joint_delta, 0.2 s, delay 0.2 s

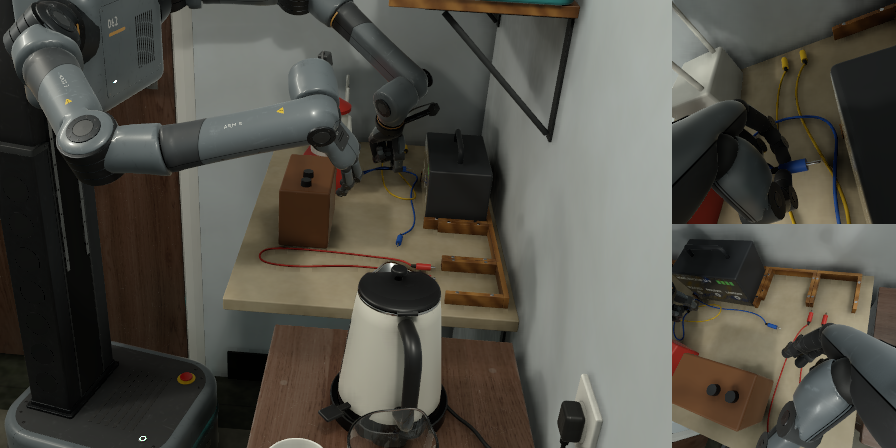R joints 49 51 -29 75 -88 89 -150, 566 -137 232, -57 49 -66, 81 23 -53, 96, tips 17 -13 122, 29 106 123, 6 107 124, -18 107 121. L joints 87 42 -114 55 -82 81 -24, 624 275 42, 21 -4 -98, 55 -82 15, 0, tips 18 -34 107, 25 -54 109, 6 -45 64, -14 -43 56. Torso joints 688. Base. Camera 929 -1372 798, -23 85 -48, 96 28 5

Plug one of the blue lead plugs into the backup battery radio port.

R500500500499500500500500t500500500i500499500r500500501 L478460508403505499431501t505482491i499517488m500500500r500501501 B500500500
